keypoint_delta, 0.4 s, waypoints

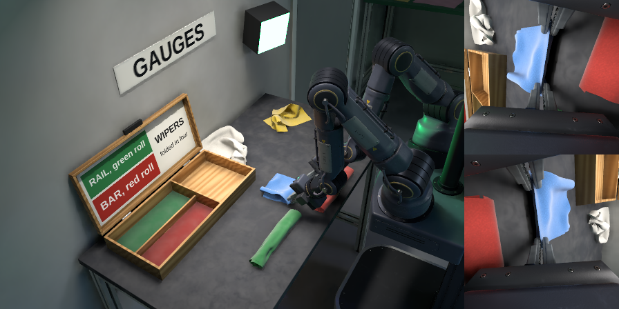R 197 1038 1154, -59 76 27, -60 -64 48, 4. L 135 1039 1065, -46 76 46, 65 64 -40, 6. Base. Camera 1068, -4 62 79, 100 7 0

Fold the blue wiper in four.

R502503499498497502503503497 L502503499503503498497497502 B500500500
